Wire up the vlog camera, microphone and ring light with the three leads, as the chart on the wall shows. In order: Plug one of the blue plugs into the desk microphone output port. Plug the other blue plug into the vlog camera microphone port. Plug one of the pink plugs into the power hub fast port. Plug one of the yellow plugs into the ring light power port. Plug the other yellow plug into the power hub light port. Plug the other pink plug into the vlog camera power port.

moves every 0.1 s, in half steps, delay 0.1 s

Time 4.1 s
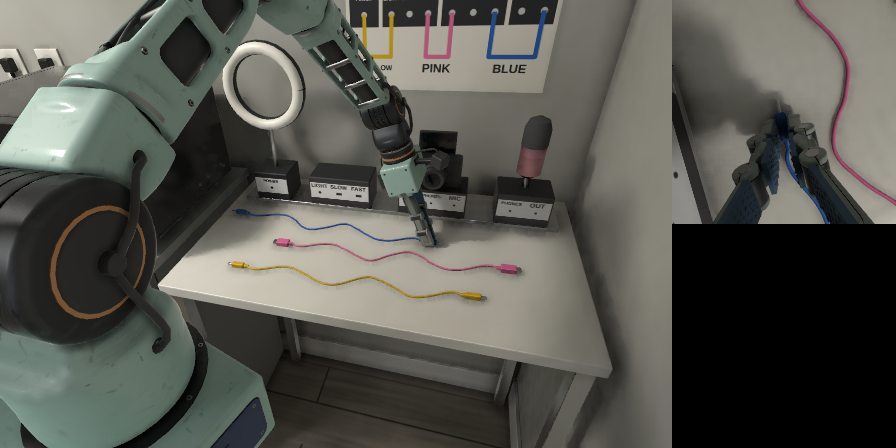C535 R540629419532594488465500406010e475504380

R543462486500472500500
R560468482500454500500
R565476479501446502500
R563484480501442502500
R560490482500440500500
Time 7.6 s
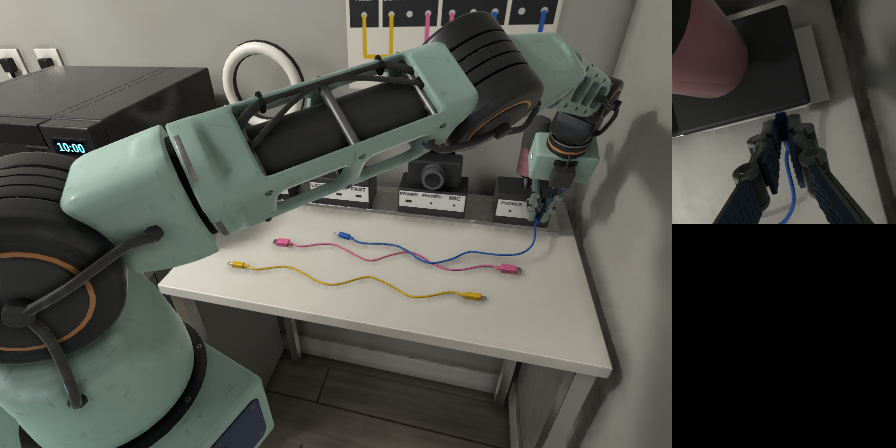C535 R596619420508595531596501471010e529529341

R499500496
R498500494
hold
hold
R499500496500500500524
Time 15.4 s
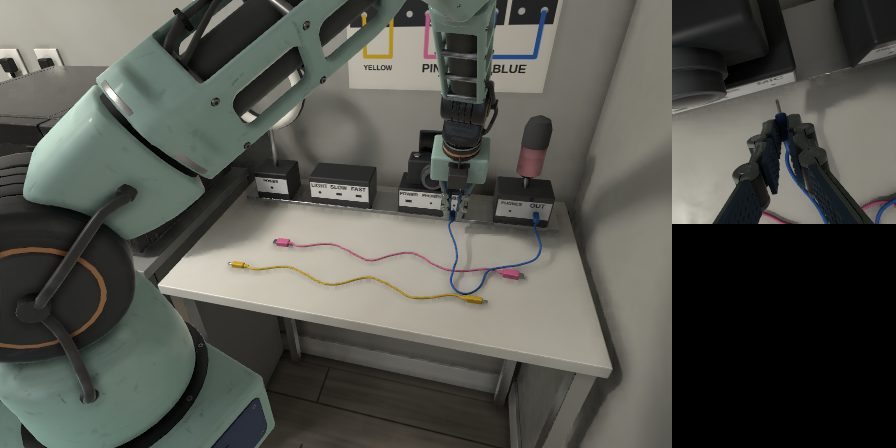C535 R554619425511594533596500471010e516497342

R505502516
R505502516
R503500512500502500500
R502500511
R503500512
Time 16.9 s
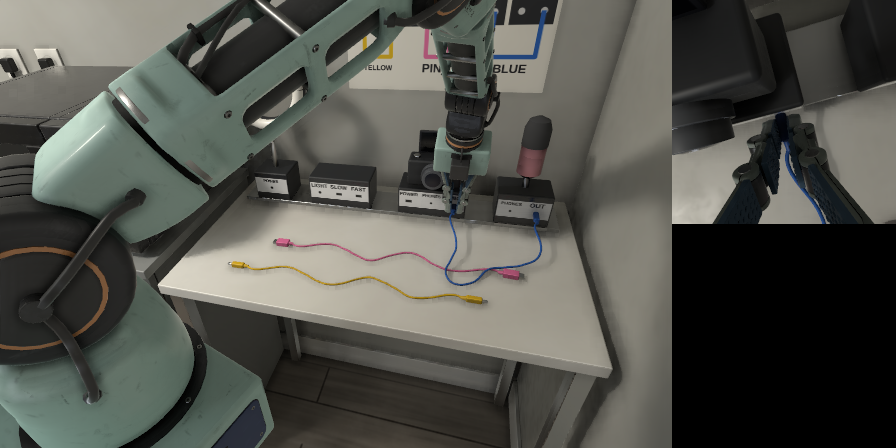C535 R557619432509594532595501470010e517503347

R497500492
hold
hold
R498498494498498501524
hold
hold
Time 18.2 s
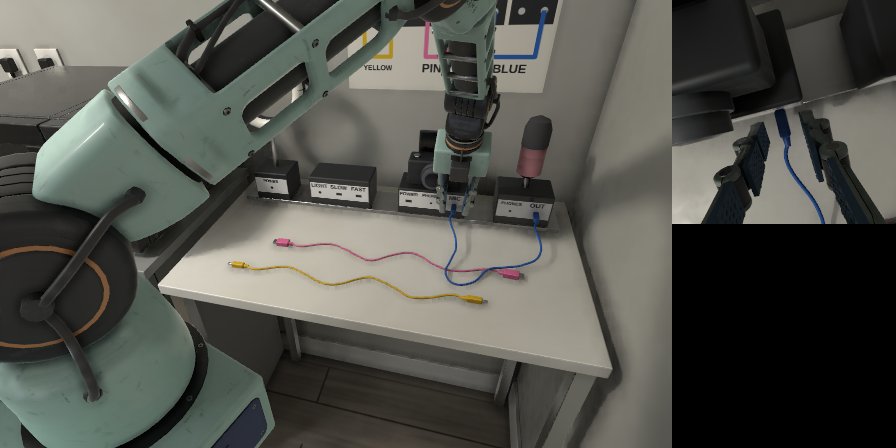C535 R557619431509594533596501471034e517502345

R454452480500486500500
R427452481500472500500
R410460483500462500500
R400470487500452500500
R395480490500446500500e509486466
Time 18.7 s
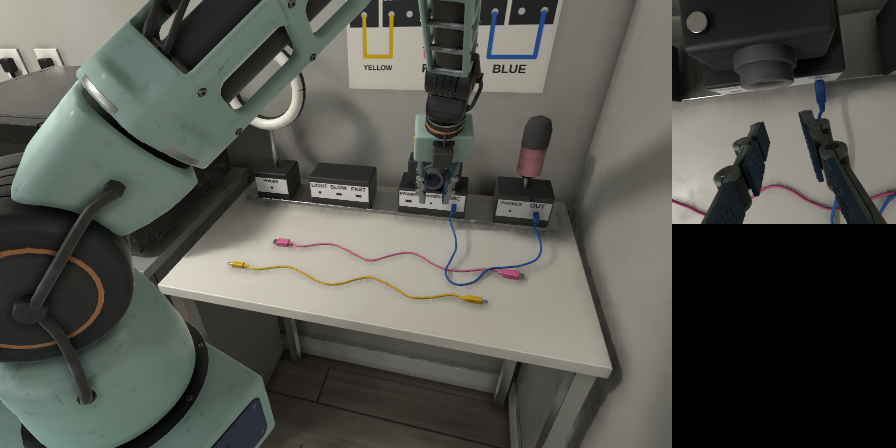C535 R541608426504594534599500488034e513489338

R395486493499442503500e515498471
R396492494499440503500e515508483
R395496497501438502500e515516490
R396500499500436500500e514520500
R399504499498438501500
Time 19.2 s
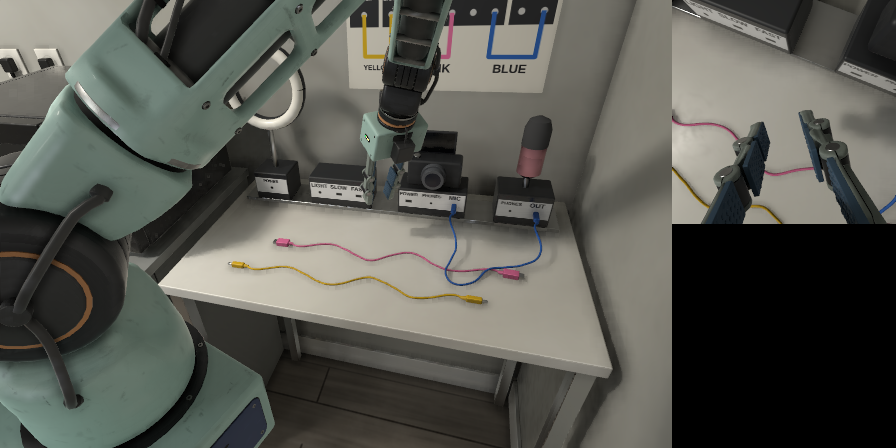C535 R513604424486594531591500541034e515488332

R396510501499438503500
R396516501501440502500
R395522500501444502500
R395530500500448500500
R405536500500456500500
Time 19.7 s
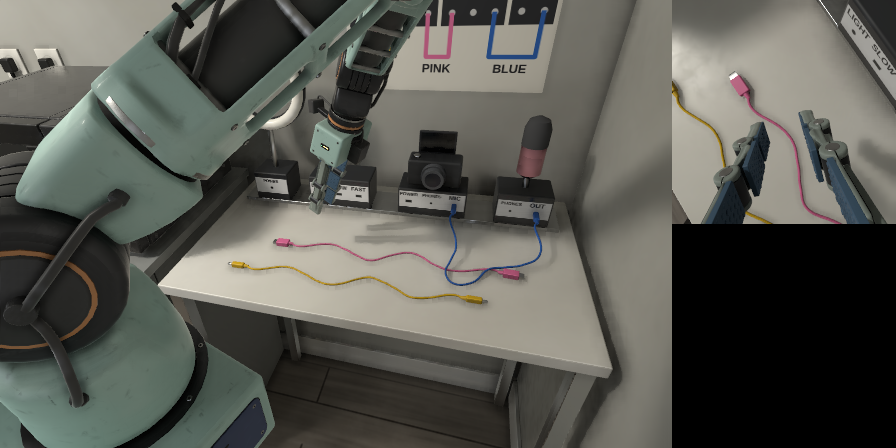C535 R485608424471594519554500584034e517495339

R422540501500466500500
R447540499501476502500
R466534499501484502500
R484520498
hold
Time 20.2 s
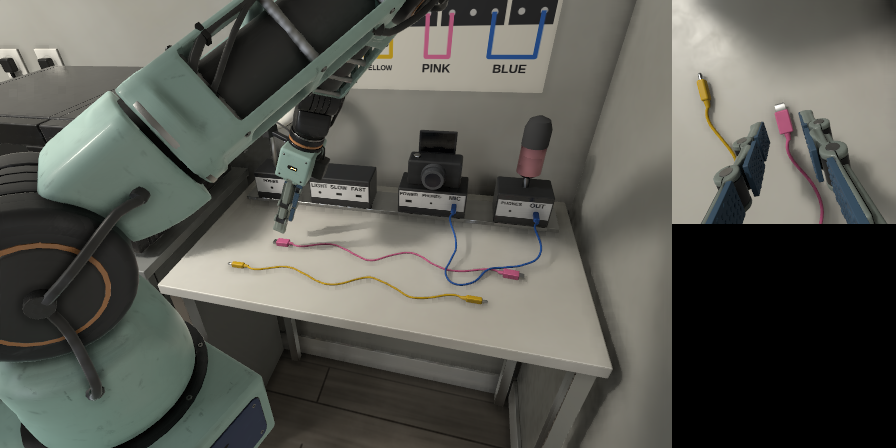C535 R466618425467594509527500596034e514503350

R500500500500500500500
hold
R500502500
R500514500
R502528499
R502538499
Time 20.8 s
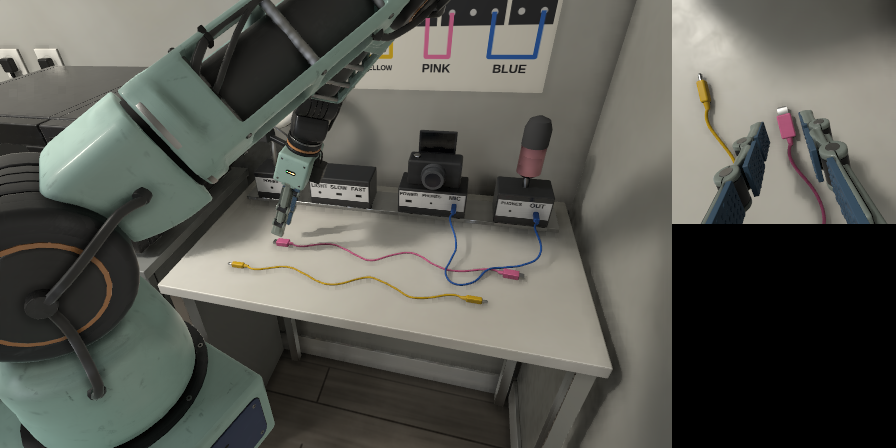C535 R466620424467594509526500597034e514504351

R500540500
R500534500
R499526498
hold
R500504500
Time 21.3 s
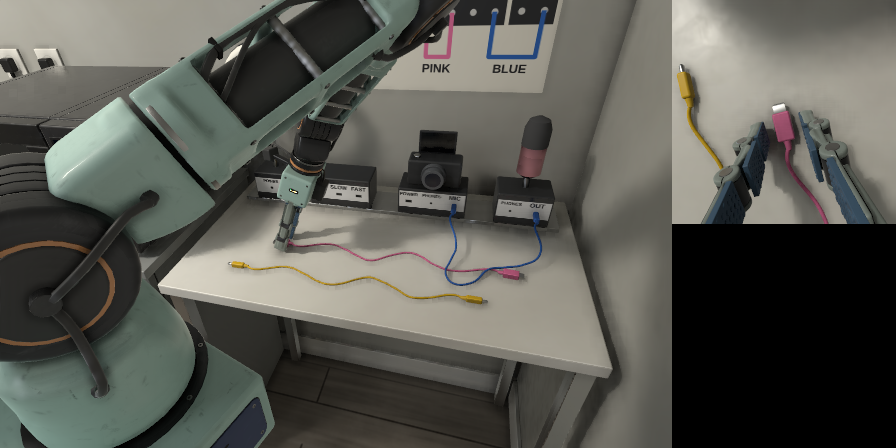C535 R466629424466594509526500597034e515510354

hold
hold
R500502500500500500490
R500500500500500500490
R500500500500500500490
R500498500500500500476
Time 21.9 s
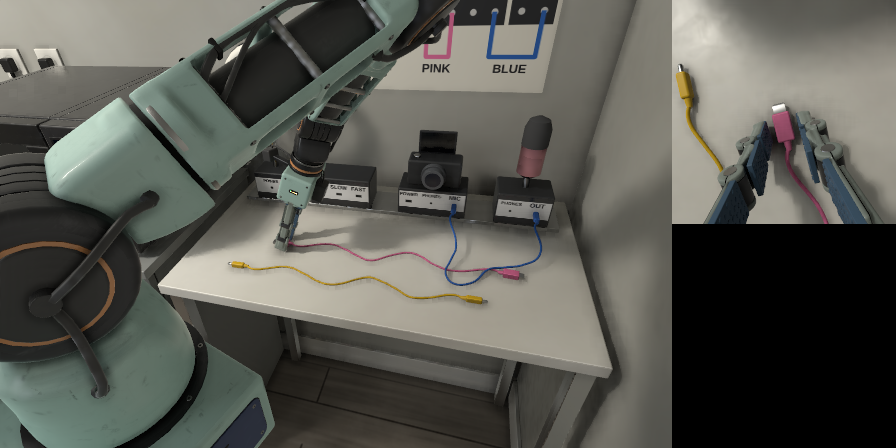C535 R466629424466594509526500597023e515510354

Re503504498
hold
hold
hold
hold
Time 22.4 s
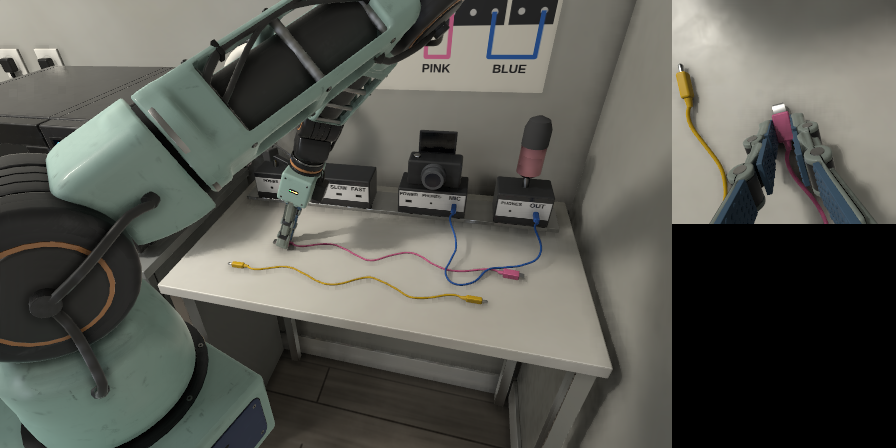C535 R466629424467594509526500597016e515510354

R517490493
R537480488
R566482481
R588492478500502500500
R594494483500514500500
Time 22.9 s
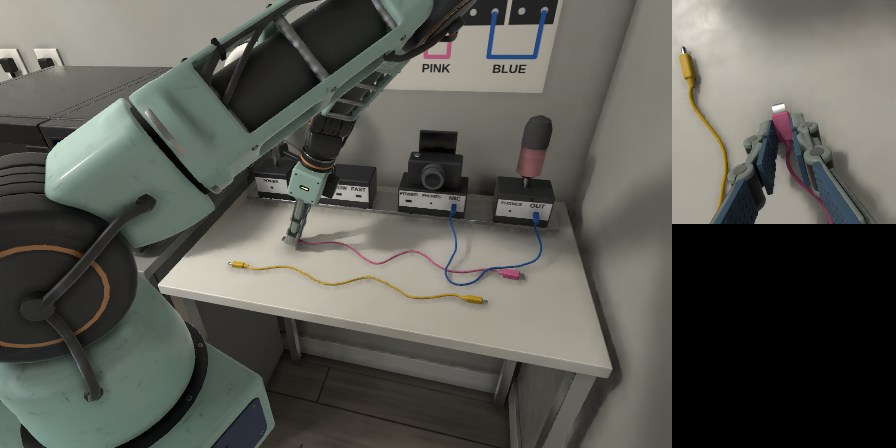C535 R474626422467594509526500597016e518509349

R587490493500528500500
R565484508499546498500
R545484518497558499500
R530486524499562498500
R521488525500562500500
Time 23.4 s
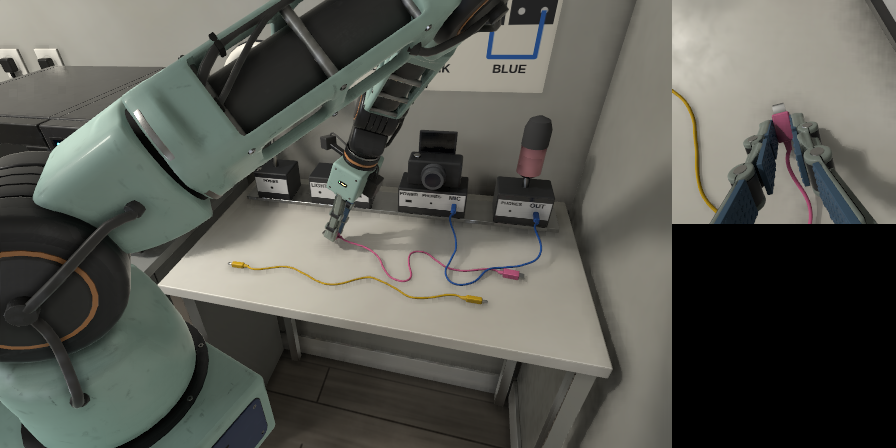C535 R494623421471594519556501583016e522504339

R516488525500564500500
R516488525499564498500
R513488527499562498500
R513492530500562500500
R514494532498564501500
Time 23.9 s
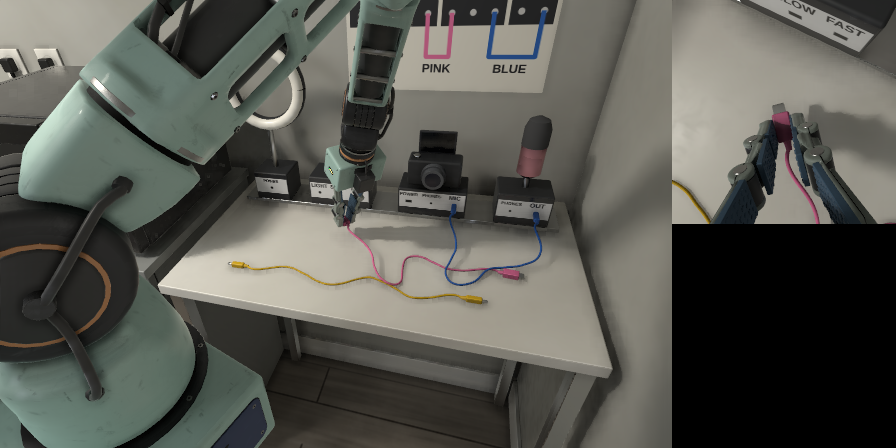C535 R499620429489594533595500531016e505488349

R513494534497562499500
R512496537499558498500
R511498538501550497500
R509500535499538498500
R508502531499526498500
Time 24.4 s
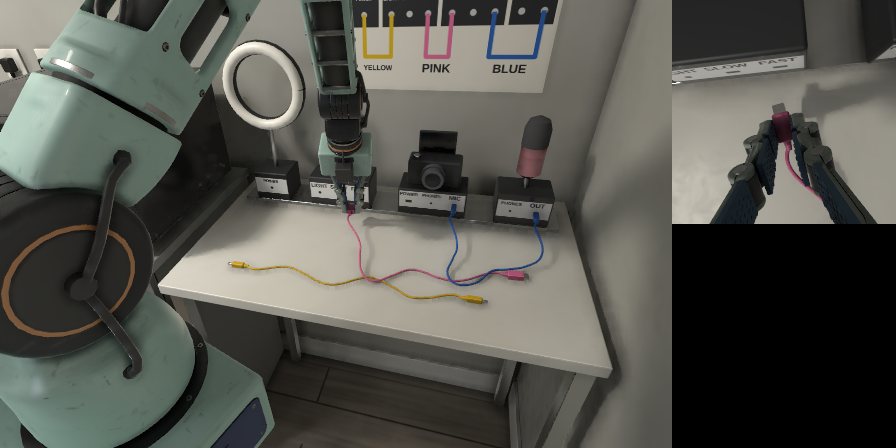C535 R502619438505594534598501482016e488485361

R507504517499514498500
hold
R499500498502500499500
hold
hold
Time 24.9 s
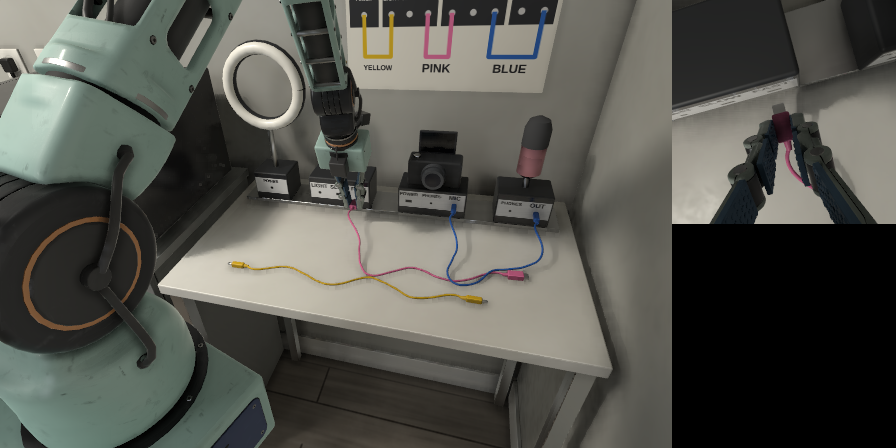C535 R503619442510594533595500470016e482486365

R503500508501500502500
R507500514
R507500514
R503500512
R502500511
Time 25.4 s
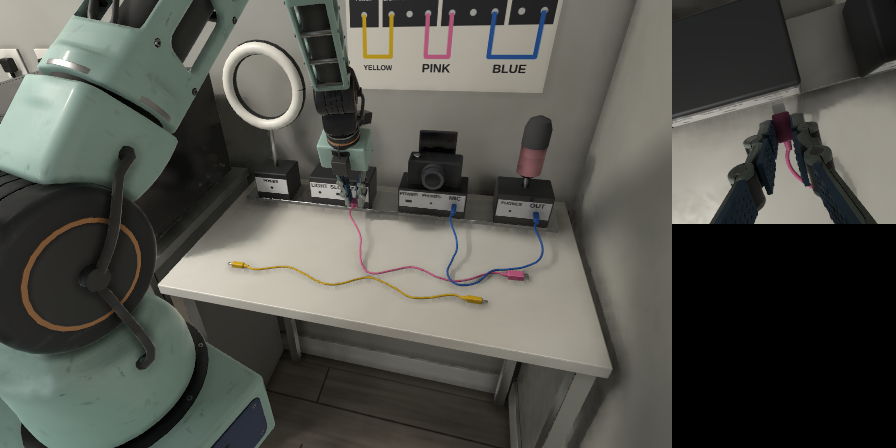C535 R504619445510594533595501470016e483487366

R503500512e510506501
R504500514
R507500517
R507500522
R508500526
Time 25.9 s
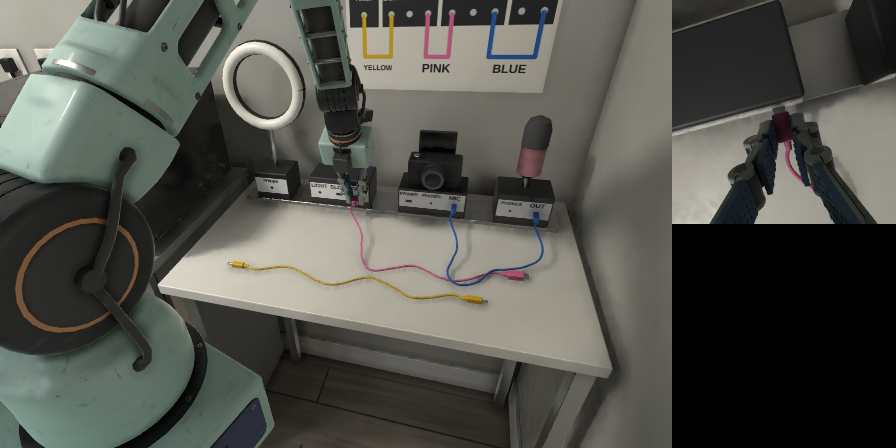C535 R505619447509594532595501470016e485489367

hold
hold
R502500506
R499500496
R498500494
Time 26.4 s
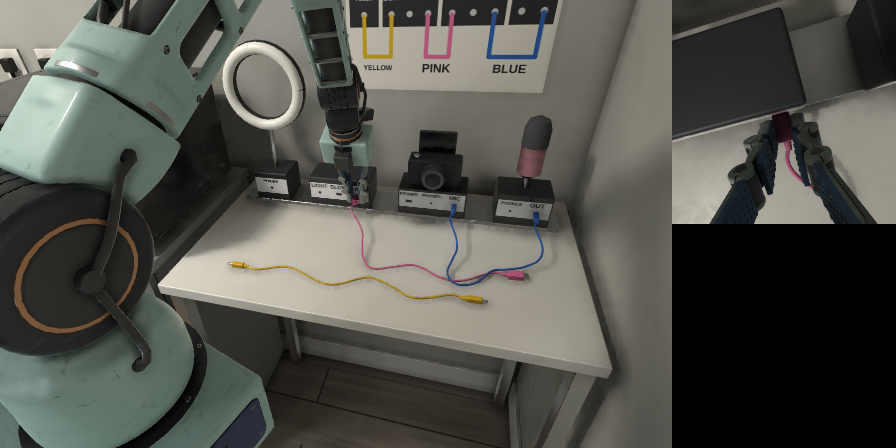C535 R505619448510594533595501470016e485489367

hold
hold
R498498494500500500518
hold
hold
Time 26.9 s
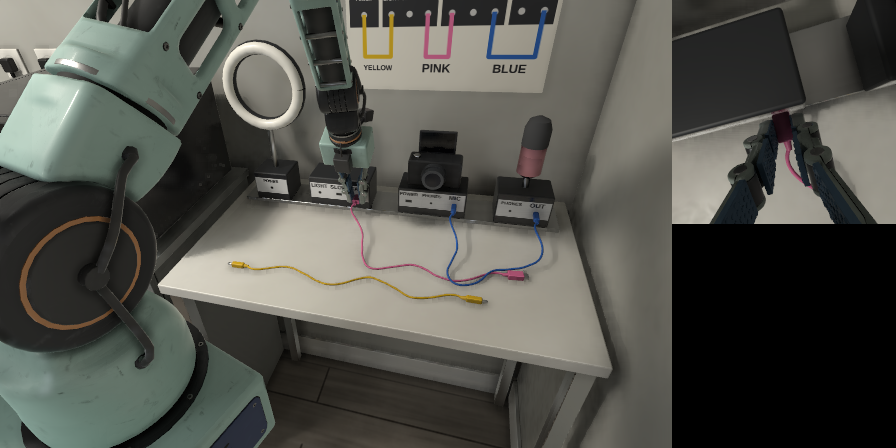C535 R505619447510594534595501470022e485489366

hold
R500502500
hold
hold
hold
R492486488500498500500
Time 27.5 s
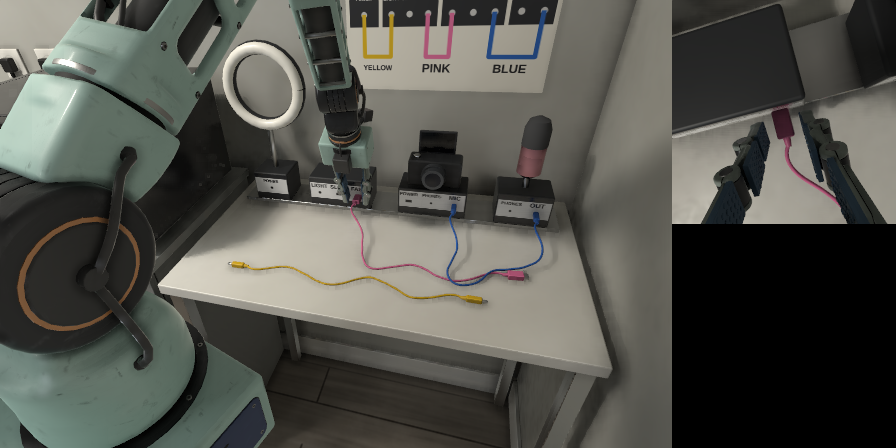C535 R505619447510594534595501470034e485488366

R480470473500494500500
R457460456500480500500
R436462446500462500500
R428470445500450500500
R423478445498440501500
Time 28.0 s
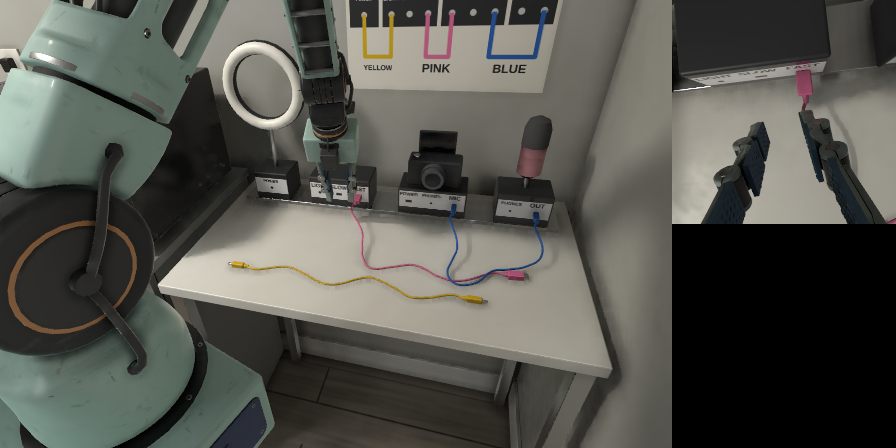C535 R494611437503593536599500490034e484479358

R425486451498436501500
R427492455498436501500
R430498460499436503500
R430502460501436502500
R431504461501436502500
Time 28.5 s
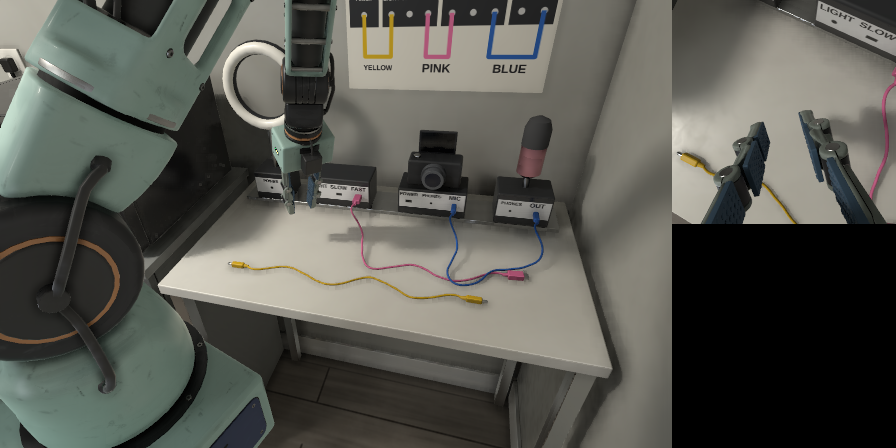C535 R473608423482594530585500552034e498478345

R427506462498438501500
R426512460498438501500
R423518460500438500500
R424526461501444502500
R428534463498452501500
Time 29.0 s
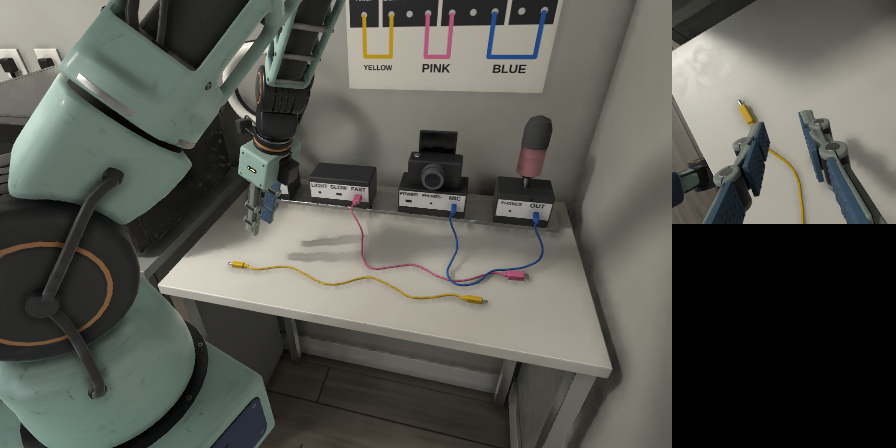C535 R455611413470594517548500588034e504484345

R447536470498466501500
R466532481500480500500
R485518491
R495506496500498500500
hold
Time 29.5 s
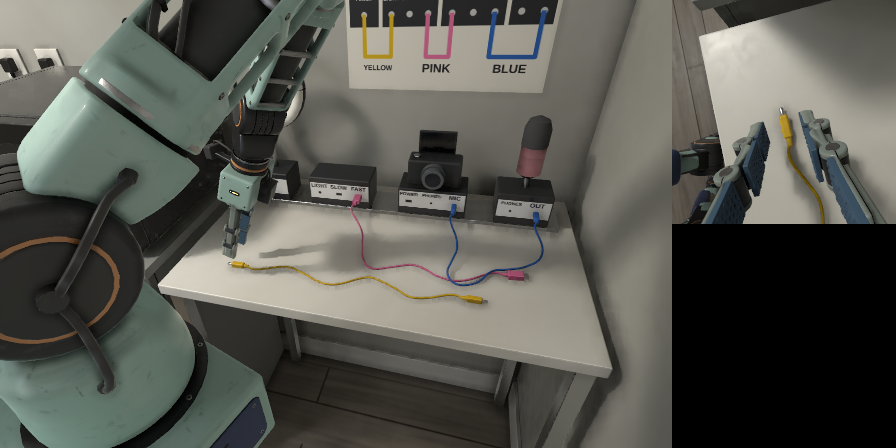C535 R444619408467594509526500596034e504491353

hold
R500514500
R501530497
R501540497
R501542497
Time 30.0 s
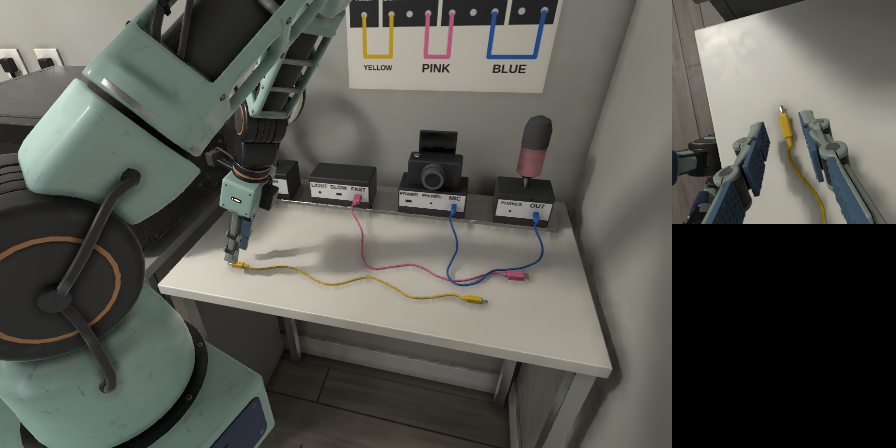C535 R444623407467594509526500596034e504492354

R502536499500500500500
R500524500
R500512500
hold
hold
